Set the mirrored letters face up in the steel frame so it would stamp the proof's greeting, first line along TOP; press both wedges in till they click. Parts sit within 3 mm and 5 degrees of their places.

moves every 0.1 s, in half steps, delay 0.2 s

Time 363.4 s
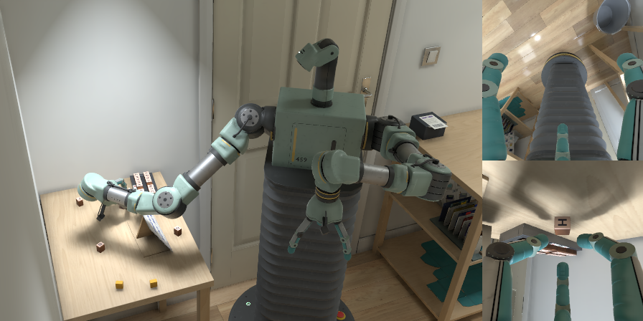C534 R400829667524570568430464562043t500470647i526515646m474515647e453785607 L559752528500600500407500462142t500582647i571459647m429459647e626710543

R504524501t500499501i502501501m498501501e510528531
R503518503500500500500t500498500e506522526
R504510501t500496501m496502502
R503504503i502501501
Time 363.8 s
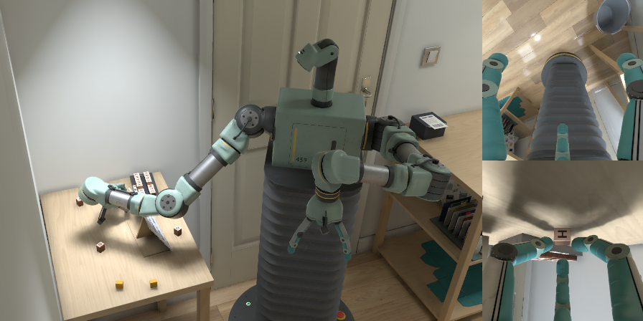C534 R400834667524570568430464561028t500477645i519511644m481511644e454789612 L559752529500600500407500462142t500582647i571459647m429459647e626710543

hold
hold
hold
Rt500508500i494496500m509495500
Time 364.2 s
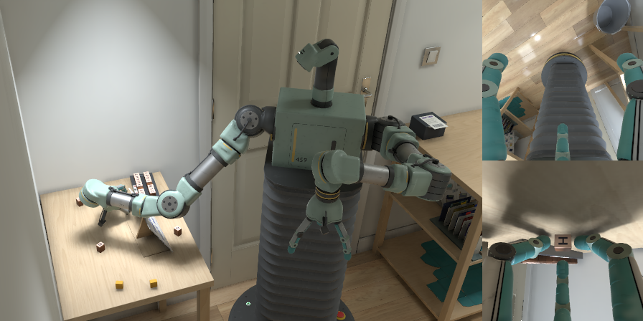C534 R400836668524570568430464561037t500473646i523513646m477513646e455791614 L559752528500600500407500462142t500582647i571459647m429459647e626710543

Rt500510500
Rm508495500
R502496500t500503500
Ri496497500
Ri494496499
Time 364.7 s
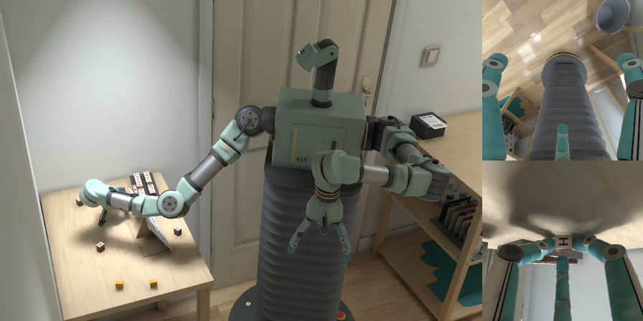C534 R400836668524570568430464561022t500481647i519511647m485508647e455791614 L559752528500600500407500462142t500582647i571459647m429459647e626710543

Ri492495498
Rt500501499i492494497
Rt500502498i493493496
Rt500504497i495493495
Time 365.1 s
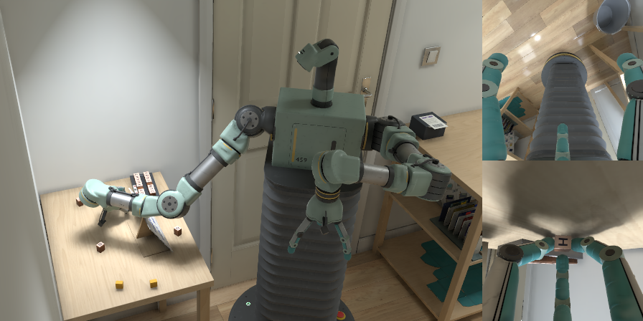C534 R400836667524570568430464561020t500480647i515511647m486508647e455791614 L559752528500600500407500462142t500582647i571459647m429459647e626710543

hold
hold
hold
R502474502e500496498
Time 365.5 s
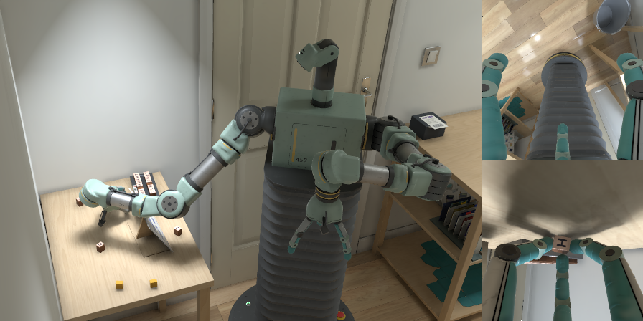C534 R400836667524570568430464561019t500478646i514509645m486508647e455791614 L559752528500600500407500462142t500582647i571459647m429459647e626710543

R502452502495500503500e499494494
R504438509468500513500e494482482
R507444516437502525500
R509448523413504534500
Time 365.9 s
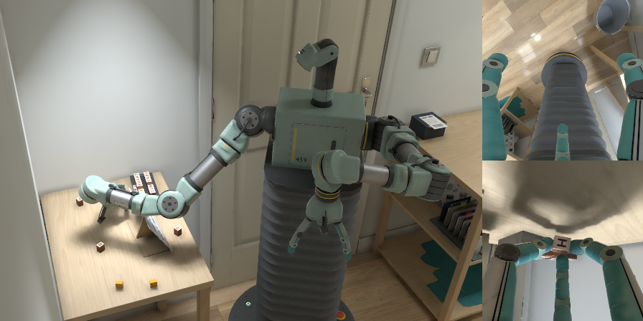C534 R400831667523571567430465562019t500479646i514509645m486508647e455791613 L559752528500600500407500462142t500582647i571459647m429459647e626710543

R508450526401504537500
R510470529399502539500e405376522
R510498529398500537500
R511520525405498532500
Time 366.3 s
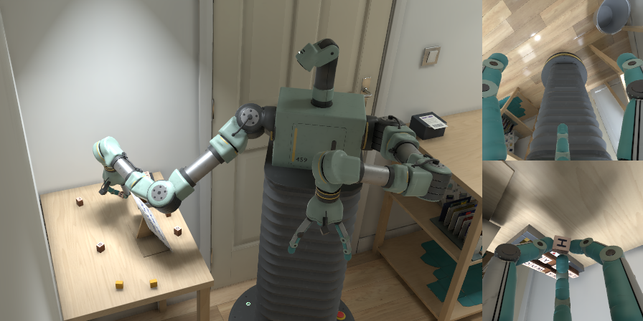C534 R400823670506598521436488576019t500479646i514509645m486508647e448781610 L559752528500600500407500462142t500582647i571459647m429459647e626710543

R509524523413498530500
R506524518426498527500
R504526509451498518500
R502528502477494509500e481458567
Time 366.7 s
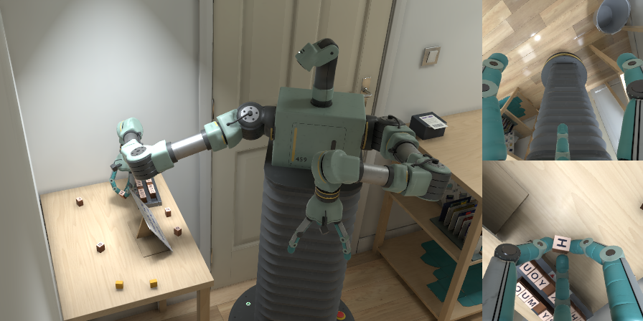C534 R401826672486592464435519574019t500479646i514509645m486508647e431760625 L558752529500600500407500462142t500582647i571459647m429459647e626710543

R499524496e484440546
R498520498e481414555
R503522503500500498500e488428561
R506524508
